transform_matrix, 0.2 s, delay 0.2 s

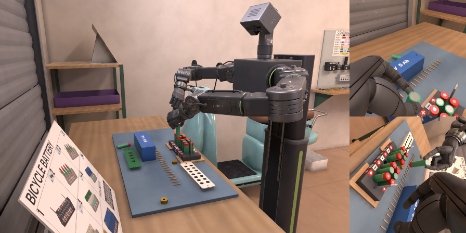R 428 -162 161, 43 -7 -90, 15 99 -1, 12, tips 12 22 104, 13 57 106, 6 36 62, -8 34 55, -18 33 50. L 473 28 154, -33 -57 -75, -88 47 3, 6, tips 13 -26 104, 13 -51 105, 6 -38 53, -9 -35 48, -18 -35 43. Base. Camera 791 997 461, -29 -92 -26, -95 30 -1
right matrix: -0.889 0.148 0.434 0.428 0.131 0.989 -0.070 -0.162 -0.439 -0.005 -0.898 0.161; gripper: 0.012; thumb: 0.012 0.022 0.104; index: 0.013 0.057 0.106; middle: 0.006 0.036 0.062; ring: -0.008 0.034 0.055; little: -0.018 0.033 0.050
left matrix: -0.335 -0.882 -0.331 0.473 -0.671 0.470 -0.573 0.028 0.661 0.031 -0.749 0.154; gripper: 0.006; thumb: 0.013 -0.026 0.104; index: 0.013 -0.051 0.105; middle: 0.006 -0.038 0.053; ring: -0.009 -0.035 0.048; little: -0.018 -0.035 0.043
base: 0.000 0.000 0.000

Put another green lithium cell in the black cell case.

right matrix: -0.893 0.172 0.417 0.428 0.153 0.985 -0.079 -0.165 -0.424 -0.007 -0.906 0.162; middle: 0.006 0.036 0.061; ring: -0.009 0.034 0.055
left matrix: -0.254 -0.866 -0.430 0.451 -0.441 0.499 -0.746 0.004 0.861 0.000 -0.509 0.152; gripper: 0.000; thumb: 0.015 -0.043 0.098; index: 0.016 -0.034 0.099; ring: -0.009 -0.035 0.047; little: -0.018 -0.034 0.044
